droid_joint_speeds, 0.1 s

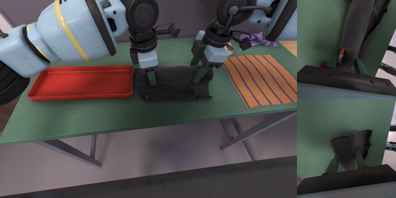R joints 142 46 -110 103 -73 73 -37, 522 -206 48, -1 17 -99, -100 0 1, 45. L joints 120 6 -81 81 88 -90 -15, 526 -57 49, 0 -16 -99, -100 -1 0, 45. Torso joints 312. Base. Head -7 56. Camera 214 -9 380, 55 -7 -83, -12 -99 0

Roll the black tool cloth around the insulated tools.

[0.10, -0.12, 0.09, -0.10, 0.13, 0.13, 0.04, 0.64, 0.22, 0.07, -0.04, 0.00, 0.23, -0.02, -0.03, 0.63, 0.004, 0.000, 0.000, 0.00, 0.00, 0.00]
